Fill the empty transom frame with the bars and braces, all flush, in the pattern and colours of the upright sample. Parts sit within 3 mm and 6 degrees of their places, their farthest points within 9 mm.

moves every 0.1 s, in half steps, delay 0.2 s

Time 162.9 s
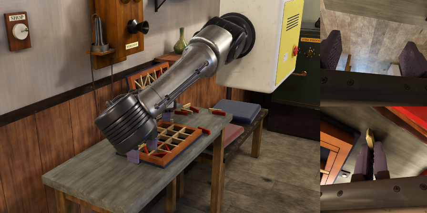C521 R507667637500600500482500598007e581593659 L486638499501600501552499585094e481576418

R499444499500502500500
R498444491500512500500e501476513
R497466479500524500500
R497482463500532500500
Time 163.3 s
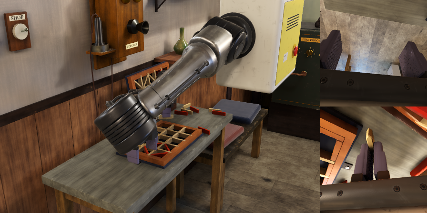C521 R507659636500600501484499599007e581591661 L486638499501600501552499585094e481576418

R494490451499536501500
R495492449500538500500
R495496449499538499500
R495498449500538500500
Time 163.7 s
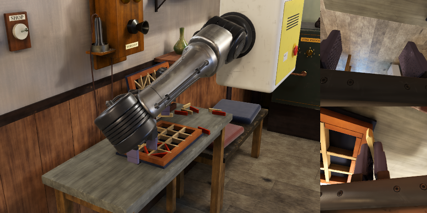C521 R506655628500600500508500600007e580591660 L486638499501600500552499585094e481576418

R495500449500538500500
R496500447500538500500
R495500449499538501500
R496500450500538500500e483522478
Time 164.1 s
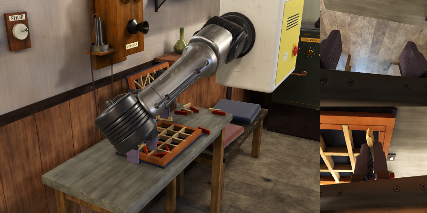C521 R505655617500600500535500594007e577596656 L486638499501600500552499585094e481576418

R495500449500538500500e482520476
R495500449500538500500
R495500449500538500500
R496500447500538500500
